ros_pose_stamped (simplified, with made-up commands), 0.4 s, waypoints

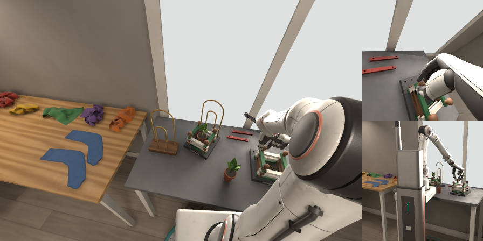R 496 -267 146, -1 0 -100, 50 -87 -1, 15, tips 22 47 176, 34 79 177, 9 87 178, -14 61 79, -31 60 72. Base. Camera 22 159 792, 71 3 -70, 4 -100 0
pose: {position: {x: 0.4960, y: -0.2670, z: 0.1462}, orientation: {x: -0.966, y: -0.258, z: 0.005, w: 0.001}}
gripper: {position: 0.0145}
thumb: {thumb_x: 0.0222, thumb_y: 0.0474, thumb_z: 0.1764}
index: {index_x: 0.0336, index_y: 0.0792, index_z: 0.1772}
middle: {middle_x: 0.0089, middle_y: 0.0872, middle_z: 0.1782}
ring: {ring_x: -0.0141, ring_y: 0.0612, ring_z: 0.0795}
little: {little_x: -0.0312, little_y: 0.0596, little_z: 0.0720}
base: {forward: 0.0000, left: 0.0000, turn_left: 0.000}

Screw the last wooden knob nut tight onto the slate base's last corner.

pose: {position: {x: 0.4965, y: -0.2671, z: 0.1417}, orientation: {x: -0.966, y: -0.258, z: 0.005, w: 0.000}}
gripper: {position: 0.0000}
thumb: {thumb_x: 0.0212, thumb_y: 0.0629, thumb_z: 0.1714}
index: {index_x: 0.0327, index_y: 0.0768, index_z: 0.1762}
middle: {middle_x: 0.0083, middle_y: 0.0747, middle_z: 0.1729}
ring: {ring_x: -0.0143, ring_y: 0.0616, ring_z: 0.0791}
little: {little_x: -0.0302, little_y: 0.0588, little_z: 0.0723}
base: {forward: 0.0001, left: 0.0000, turn_left: 0.000}
